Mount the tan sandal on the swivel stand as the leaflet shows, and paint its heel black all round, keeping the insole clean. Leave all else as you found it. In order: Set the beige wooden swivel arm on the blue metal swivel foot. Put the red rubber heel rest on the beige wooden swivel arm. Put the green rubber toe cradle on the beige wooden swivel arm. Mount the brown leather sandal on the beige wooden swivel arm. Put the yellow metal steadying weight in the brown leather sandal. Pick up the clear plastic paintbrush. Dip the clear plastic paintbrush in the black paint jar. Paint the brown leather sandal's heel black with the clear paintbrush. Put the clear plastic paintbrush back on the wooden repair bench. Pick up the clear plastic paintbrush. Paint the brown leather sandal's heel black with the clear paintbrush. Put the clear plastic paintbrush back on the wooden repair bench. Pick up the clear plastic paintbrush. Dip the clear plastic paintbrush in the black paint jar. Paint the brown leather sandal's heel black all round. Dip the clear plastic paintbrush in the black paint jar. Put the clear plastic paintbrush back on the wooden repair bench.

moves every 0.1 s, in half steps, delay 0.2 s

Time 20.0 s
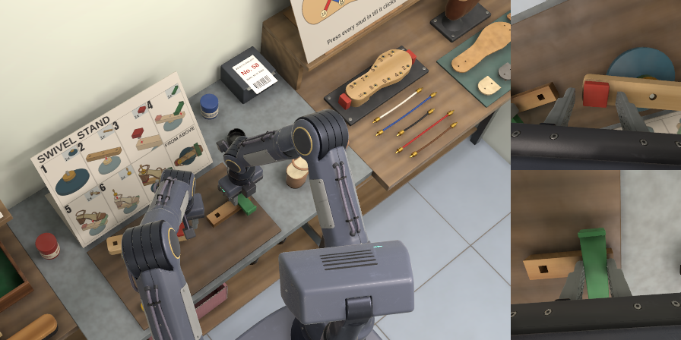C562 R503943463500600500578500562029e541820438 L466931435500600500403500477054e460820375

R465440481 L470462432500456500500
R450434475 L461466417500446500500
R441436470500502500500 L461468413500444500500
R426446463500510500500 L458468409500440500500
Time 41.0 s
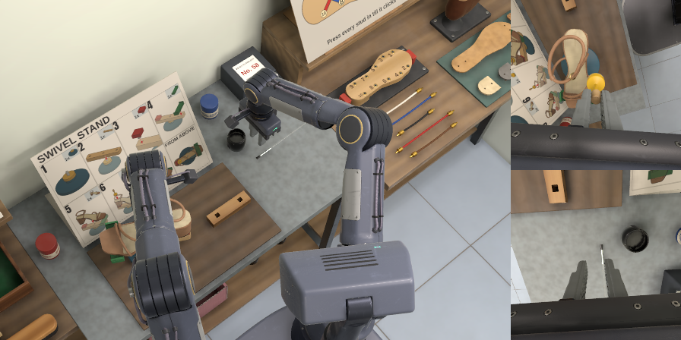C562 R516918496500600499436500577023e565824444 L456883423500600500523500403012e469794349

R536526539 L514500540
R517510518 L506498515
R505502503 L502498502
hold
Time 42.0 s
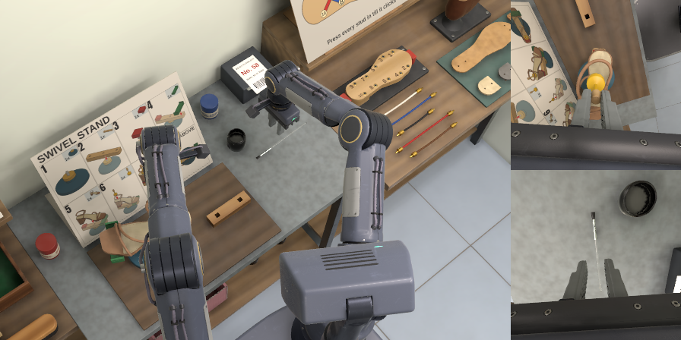C562 R527927509500600500436500577023e567835450 L461884436500600500523500403012e473802361

hold
hold
R509512503 L501504496
R516528512 L501514496
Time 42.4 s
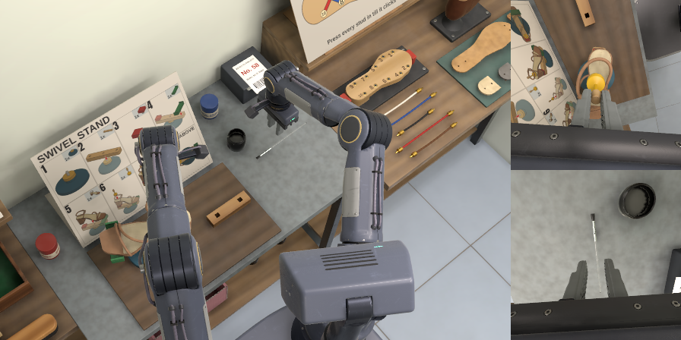C562 R526927508500600500436500577023e567835450 L460884435500600500523500403012e472802361

R525548520500498500500 L501526496
R530560524 L501536496
R532562524500498500500 L501540496
R530560524 L501540496
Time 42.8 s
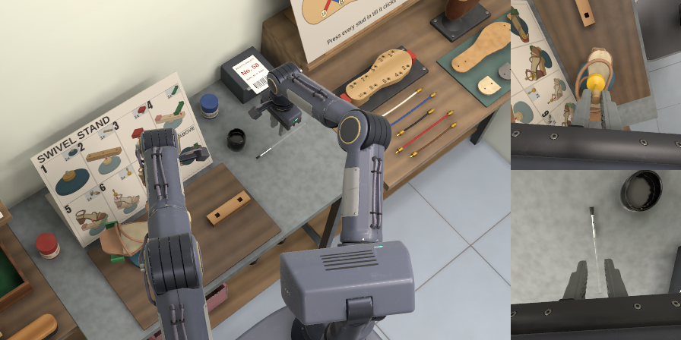C562 R529933511500600500435500576023e567840451 L460887435500600500523500403012e472802362

R518554515 L505532495
R511550506 L511526494
R504536501 L513522494
R502522500502500500477e503526504 L513518494
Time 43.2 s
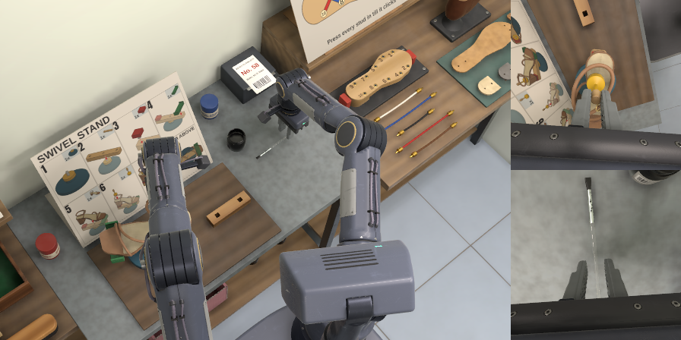C562 R535946516500600500435500576023e568851454 L461896435500600500523500403012e472804364

R500508498e503516504 L507512495
L503508495500498500532
hold
R500502498500500500500
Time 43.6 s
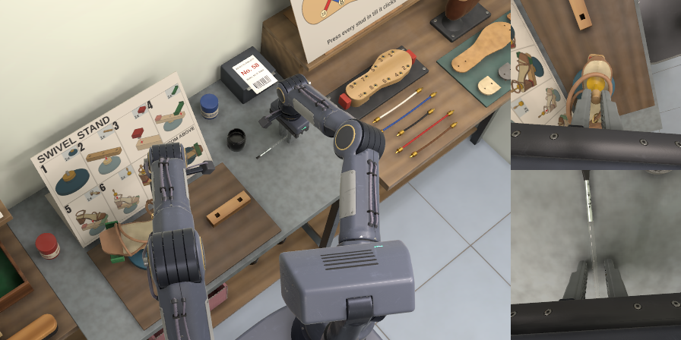C562 R536952517500600500435500576022e568856455 L463900434500600500523500403012e473805365

hold
hold
hold
hold
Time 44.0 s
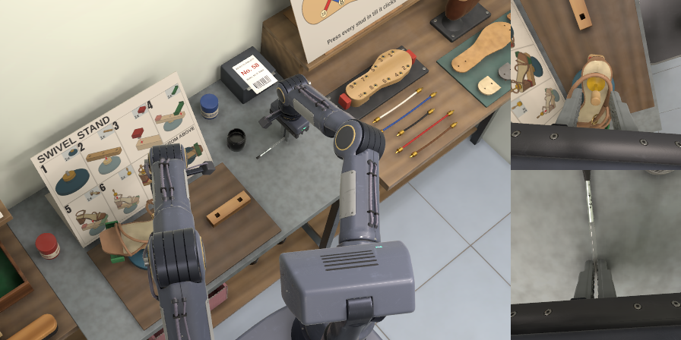C562 R536952517500600500435500576005e568856455 L463900434500600500524500403044e473805365

L498494498
L493490497501500496530
L480486491502500490500
L463486485505500481500
L442492480508500471500
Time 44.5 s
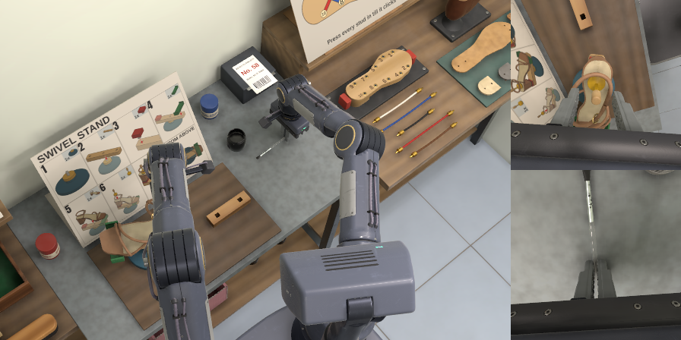C562 R536952517500600500435500576005e568856455 L463899434501600500524500403044e473805365

R500500498 L428498476509500462500
R500490498 L426504477510500460500
R500476498502500498500 L438510479510500462500
R500448498507500493500 L461526484509500468500
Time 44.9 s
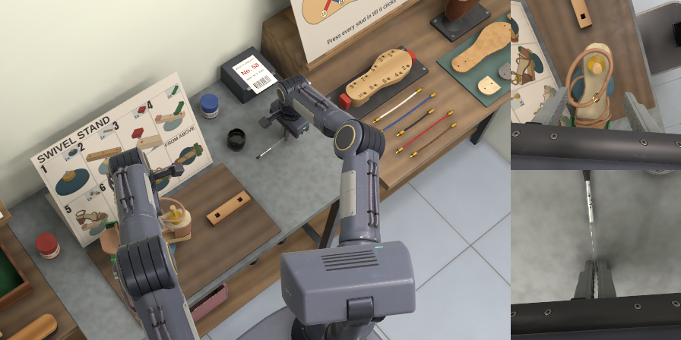C562 R536952517500600500435500576005e568856455 L452898431521598505523500403074e458806360

R499424496512500486500 L480538489506500473500
R496408499521498477500 L493536493505500481500
R488410502526496472500 L499526496502500488500
R475420510532490469500 L502514498501500494500
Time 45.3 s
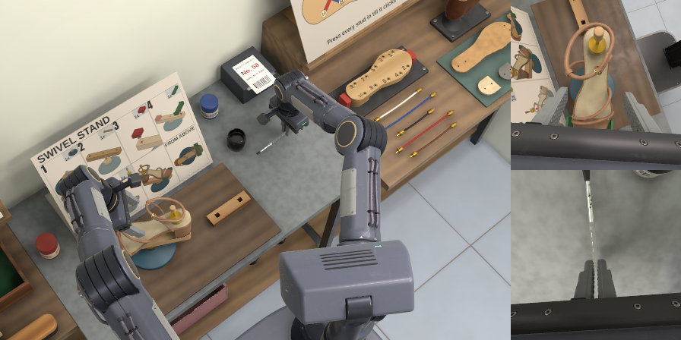C562 R536942517505600505435500576005e567847453 L442903428544589510523500403074e442813358

R466436519534486471500
R457446525536482470500
R449450526536478472500
R445454524536478472500
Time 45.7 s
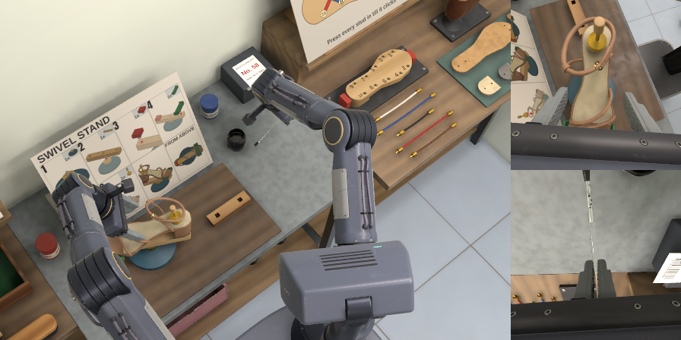C562 R532928519522595524431498572005e557833448 L442907428549586511523500403074e439816358

R446458520534478473500
R446462516534478473500
R447464514535478475500e438506481
R453476509531482477500e447514486
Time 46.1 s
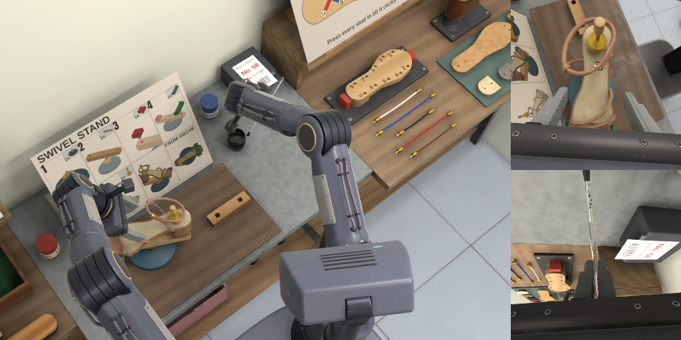C562 R522918524535579551420497560005e543829444 L442907428549587511523500403074e439816358

R462488506526486482500
R478500503515492490500
R492506499505496495500
R500504498
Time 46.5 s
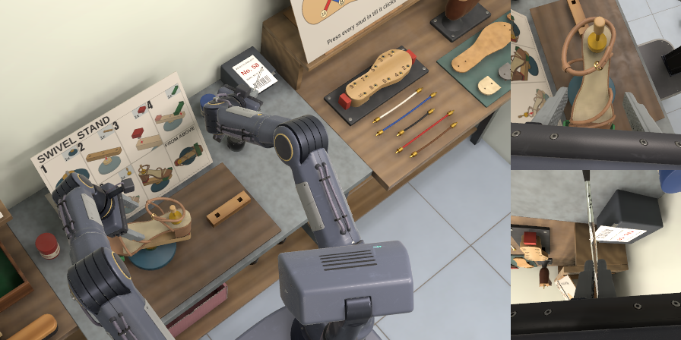C562 R510912528538556573411500546005e531830440 L442907428549587511523500403074e439816358

hold
hold
hold
hold
R504498497 L502498498
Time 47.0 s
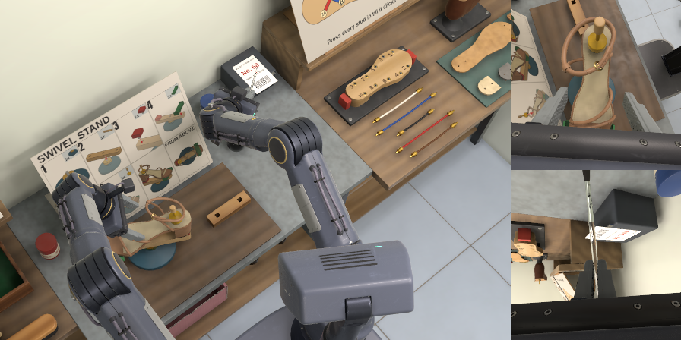C562 R509913528538554575411501545005e530832440 L442907428549587511523500403074e439816358

hold
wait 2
R497508492502500500500 L506508499
R494520487 L514520502500502500500
R489538477 L521532503
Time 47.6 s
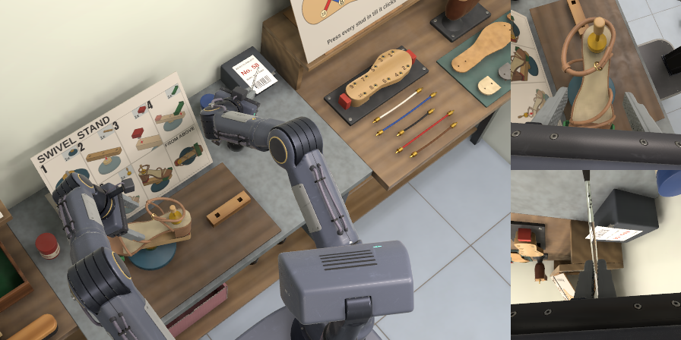C562 R509913528538554575411501545005e530832440 L442907428549587511523500403074e439816358

R488546472 L525540504
R490540473 L527544504
R493526481500500502500 L525540502
R497512490 L521536503
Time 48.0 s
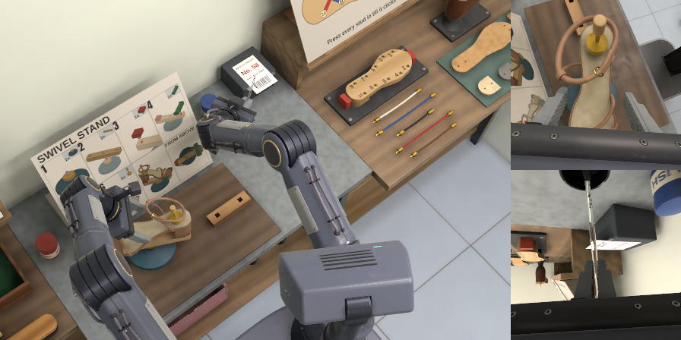C562 R507920524538553576411500545005e526835440 L446913429549586511522499403074e440818361

L518532501
L514522500
L508510501502500502460
L504504499502500500460
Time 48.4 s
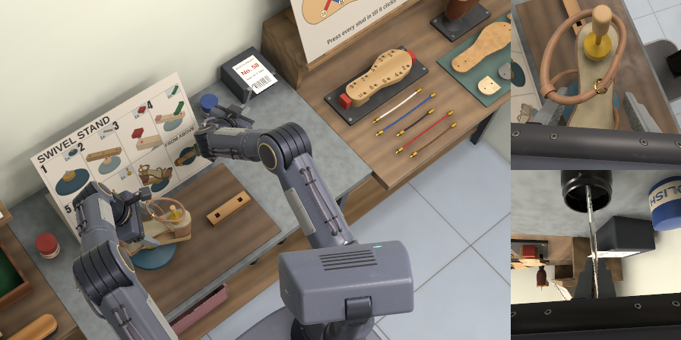C562 R506924522538553576411500545005e525837440 L451922430549586511522499403074e440822364

L502502498500500500460
L500500498500500500462
hold
L502498498
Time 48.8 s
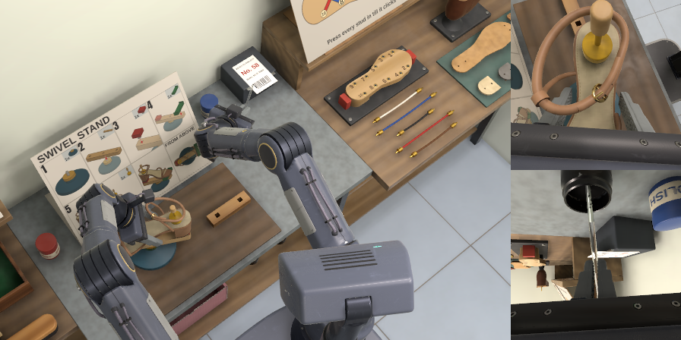C562 R506924522538553576411500545005e525837440 L452923430549586511522500403056e440823365

hold
R502492502
R505482505
R510468515
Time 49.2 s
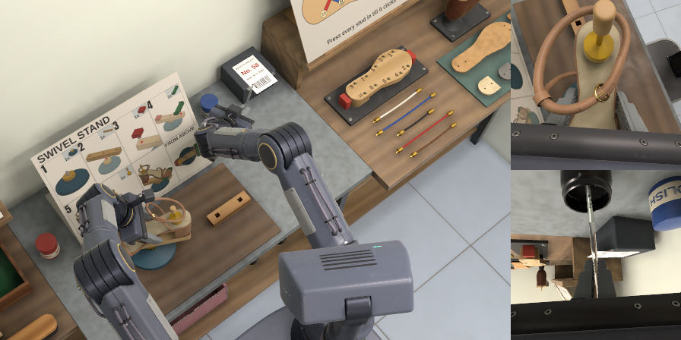C562 R506924522538553576411500545005e525837440 L452923430549587511522500403052e440823365

R513456520
R513450516
R507452503498502500500
R493464479488508504500
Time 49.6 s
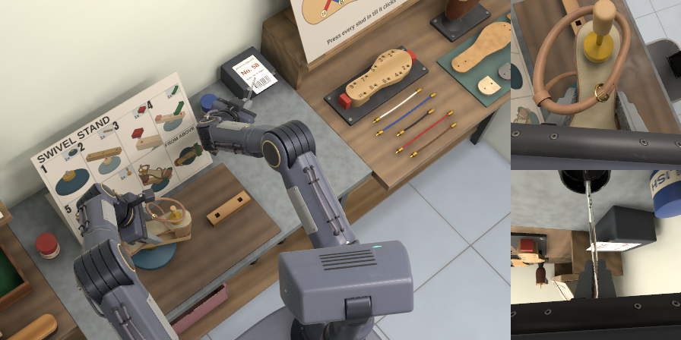C562 R507918525538553576411500545005e527834440 L452923430549587511522500403052e440822365

R478476459477514506500
R463494443465518509500
R454506436457522512500
R449514429453524513500
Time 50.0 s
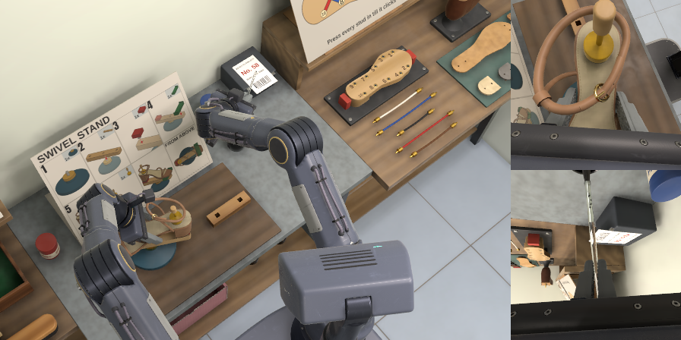C562 R506911522540561569413502549005e530829438 L452923430549587511522500403052e440822365

R446518425453524513500
R445522419451524513500
R444522409449526514500
R446524407451526513500
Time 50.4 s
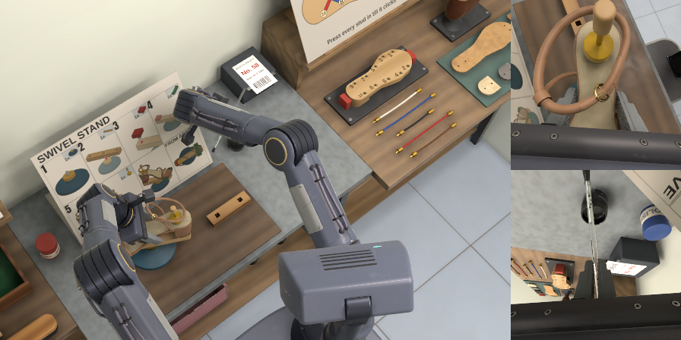C562 R495913508542582539422512561005e527834440 L452923430549587511522500403052e440823365

R446522407453524513500
R447524403453524513500
R447522403455524513500
R460516425467518509500
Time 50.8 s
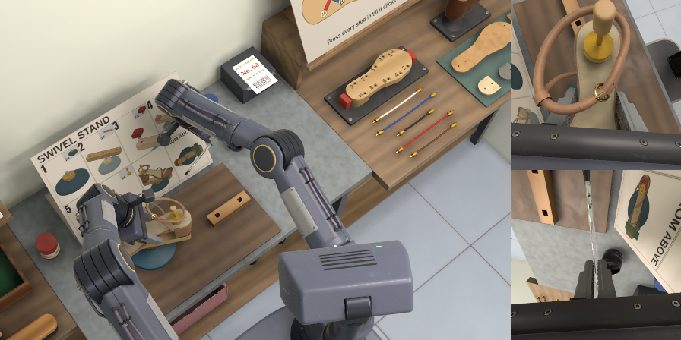C562 R483918489537593500431527567005e521845440 L452923430549587511522500403052e440822365

R477508453481510505500
R492502475490506503500
R498500488
hold
